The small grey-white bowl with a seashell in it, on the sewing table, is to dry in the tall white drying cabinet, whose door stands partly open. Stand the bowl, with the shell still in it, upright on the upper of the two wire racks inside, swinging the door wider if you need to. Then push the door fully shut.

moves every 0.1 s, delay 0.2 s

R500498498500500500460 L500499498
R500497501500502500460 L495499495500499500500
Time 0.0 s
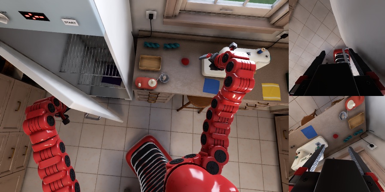C577 R595687343497593538423474559080e591647274 L401713278500600500578500563080e415643231

R499496506501506500460e498494504 L487499490500497500500
R499495512501511499460e496487505 L478499485500495500500
R498494517501517499460e492484510 L471499480500493500500
R498493521501521500500e488484516 L468499477500493500500
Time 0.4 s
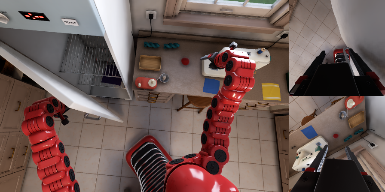C577 R596687345499592538427473562044e590646275 L398713276500600500576500565080e413643229

R497492524502523501500e487485519 L467499475501492500500
R497492524503524503500 L468499475501492500500
R498493522503525504500 L468498474500492500500
R497493520504525505500 L471498475500493500500
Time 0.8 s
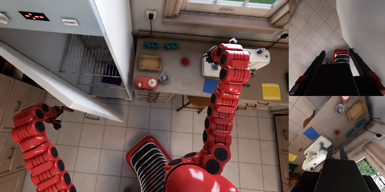C577 R595685352507592538443472578019e587641280 L387713270500600500571500571080e407644224

R497493519504525506500 L475498477500494500500
R496494517504524507500 L483499483500496500500
R497495515504524508500 L490499489
R497496514504523510500
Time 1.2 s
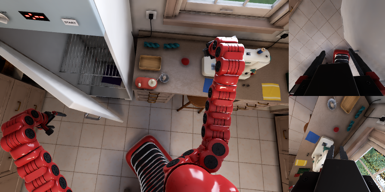C577 R594683359511591539469466589019e584638286 L379713263500600500565500576080e401644219

R497496513504523511500
R497496511504523512500
R496496509504522512500
R497496508504522512500
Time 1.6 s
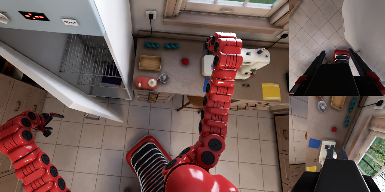C577 R593683364511591539496461592019e582637290 L378713262500600500565500576080e401644218

R496497507503521513500
R496497506503520514500
R496498505503520515500
R497498504503520515500
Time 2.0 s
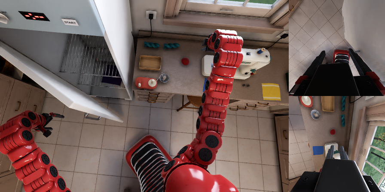C577 R592682367507591541524459588019e582637292 L378713262500600500565500576080e401644218

R497499503502520516500 L500499498
R496499502502519517500
R496499502501519517500
R496499501501518517500
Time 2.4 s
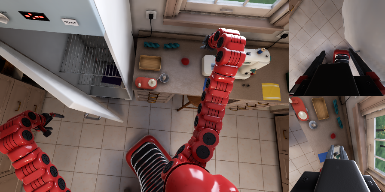C577 R591682368500591543549463579019e583638294 L378713262500600500565500576080e401644218

R496500501501518517500
R497500500501518518500
R496500500501518518500
R496500500500518519500
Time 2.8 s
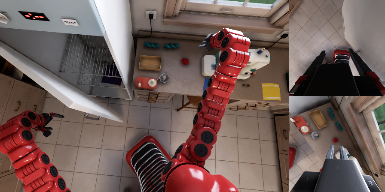C577 R590683369492589545570474566019e586640294 L378713262500600500565500576080e401644218

R496499500500517519500
R495499501500517519500
R496499501500517519500
R496499501500517519500
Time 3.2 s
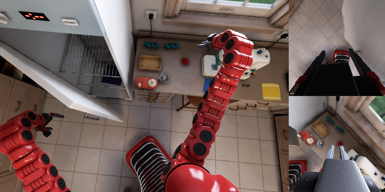C577 R589683370482586547586490550019e589642293 L378713262500600500565500576080e401644218

R496499500501517519500
R495500499501516519500
R494502499501516519500
R494504498501517519500
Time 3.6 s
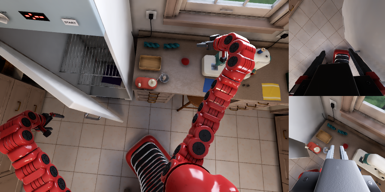C577 R587683371474581552594509533019e592647292 L378713262500600500565500576080e401644218

R493505497501517519500
R491508496501518518500
R489512494502518517500
R487516491503519516500
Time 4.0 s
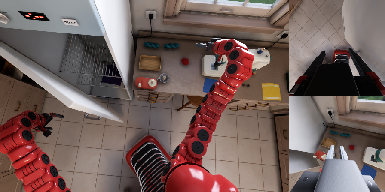C577 R586685371469575559595528515019e594657289 L378713262500600500565500576080e401644218

R485522488504520515500
R482529483505521513500
R480534480506521510500
R478540475508522507500
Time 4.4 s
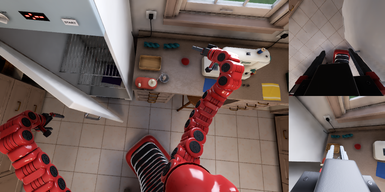C577 R581692368471567568590543496019e589675284 L378713262500600500565500576080e401644218

R476545472509522504500
R476546470510521501500
R477544470510519498500
R480536474509515497500
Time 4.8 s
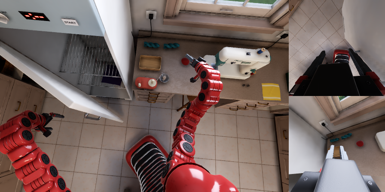C577 R574705360486559580584549478019e573700272 L378713262500600500565500576080e401644218

R485527479507511497500
R491517486504507497500
R496508492502504498500
R498504496501502499500
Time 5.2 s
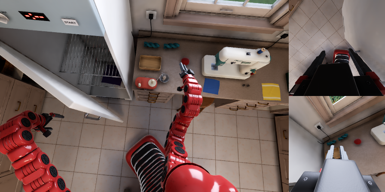C577 R569715353500552585582549470019e560714260 L377713262500600500565500576080e401644218

hold
hold
hold
hold
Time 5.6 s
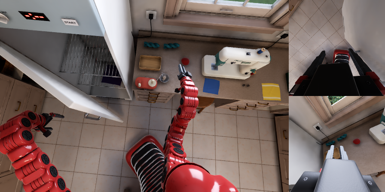C577 R568717352502551586582549469019e559715258 L377713262500600500565500576080e401644218

hold
R501498498 L501499497
L501498497
hold
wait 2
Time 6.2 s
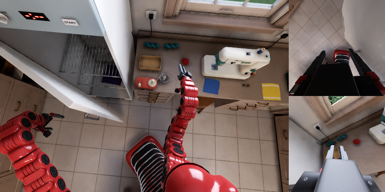C577 R568716352502551586582548469019e559715258 L378712262500600500565500576080e401644218

hold
L501500498
R500502499e497504502 L501503498e500504501
R500507499e497509502 L500508498e500508501
R501513499e497515502 L500513498e500514502
R501518499e499520501 L500518498e500519502
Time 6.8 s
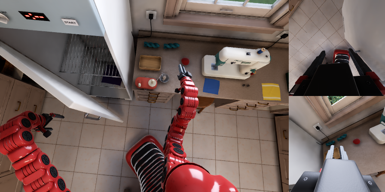C577 R568717352502551586582548469019e558716259 L378713262500600500565500576080e401645218

R501523499e499524501 L501523499e500524502
R500528499e499528499 L501528499e500527501
R500531498e499530498 L500532498e500529501
R500531498e499530499 L500532498e500530501
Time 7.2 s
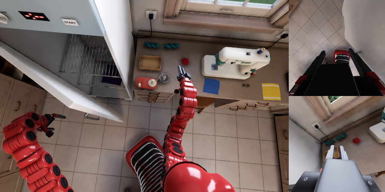C577 R568723352502551586582548469019e558723259 L378720262500600500565500576080e401652218

R500529498e499529500 L500529498e500529501
R500527499e499528501 L500527499e500528502
R501526499e499528501 L501526499e500527502
R501527499e499528501 L501527499e500528502
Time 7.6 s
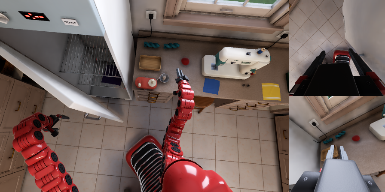C577 R568734352502551586582548469019e558733258 L378730262500600500565500576080e401662218

R501526499e499527501 L501526499e500527502
R500525499e499526501 L500525498e500526502
R500524499e500526501 L500525498e500525502
R500526499e500527501 L500527498e500527501
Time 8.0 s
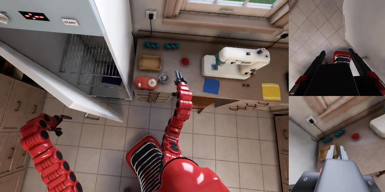C577 R568743352502551586582548469019e558742258 L378739262500600500565500576080e401671218

R500526499e500528501 L500527499e500527501
R500528499e499529501 L501528499e500528502
R500527499e499528501 L501526499e500528502
R500526499e499527501 L501526499e500527502
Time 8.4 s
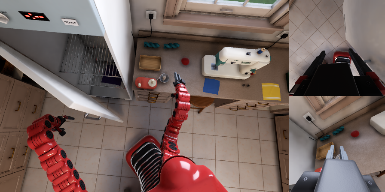C577 R568751352502551586582548469019e558751258 L377748262500600500565500576080e401679218

R501525499e499526501 L500525499e500526501
R501524499e499526501 L500525498e500526502
R501526499e499527501 L500526498e500526501
R500525499e500527501 L500525499e500527501
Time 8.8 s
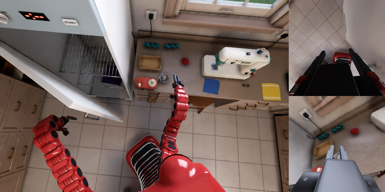C577 R568760352502551586582548469019e558759258 L378756262500600500565500576080e401688218

R500526499e500528501 L501526499e500527501
R500527499e500529500 L501528499e500528502
R500528499e499529500 L501528499e500528501
R500527499e499528501 L500527498e500528501
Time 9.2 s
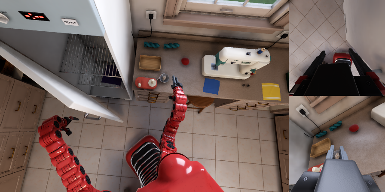C577 R568769352502551586582548469019e558768258 L378765262500600500565500576080e401697218

R500527499e499528501 L500527499e500528501
R500526499e499528501 L500527499e500528501
R500527499e499529500 L500527499e500528502
R500527499e500529500 L500527499e500528501
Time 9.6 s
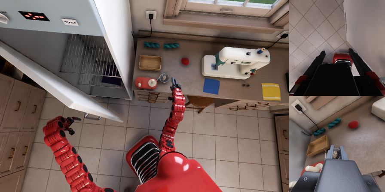C577 R568778352502551586582548469019e558777258 L378774262500600500565500576080e401706218

R501526499e500528501 L501526499e500528501
R501523499e500526502 L501523499e500526501
R501518499e500522503 L501518498e500521501
R500512499e500516503 L500513498e499515501
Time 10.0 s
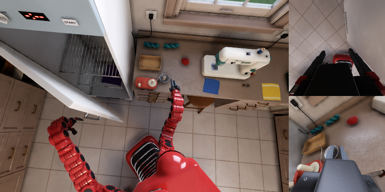C577 R568787352502551586582548469019e558786258 L378783262500600500565500576080e401715218

R500506499
R500502499
hold
hold
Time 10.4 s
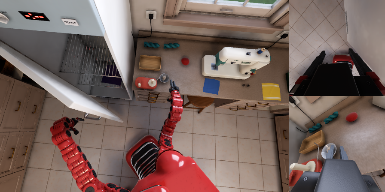C577 R568791352502551586582548469019e558790259 L378787262500600500565500576080e401719218

R499507505
R497514511
R495521517
R494524519
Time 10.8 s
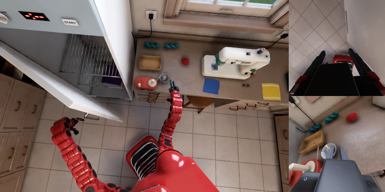C577 R568793354502551586582548469019e558791259 L378787261500600500565500576080e401719218

R494520517
R494519512
R494516509
R495514507
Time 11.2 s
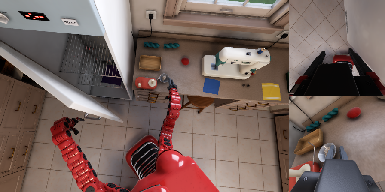C577 R566800360502552586582549469019e556793261 L378787262500600500565500576080e401719218

R495513506
R495512505
R496508503
hold
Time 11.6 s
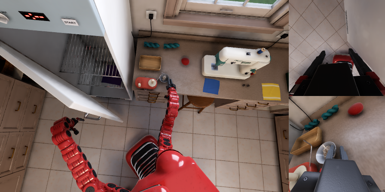C577 R564805362502551586582548469019e555795261 L378787261500600500565500576080e401719218

hold
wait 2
R500499499500500500481
hold
hold
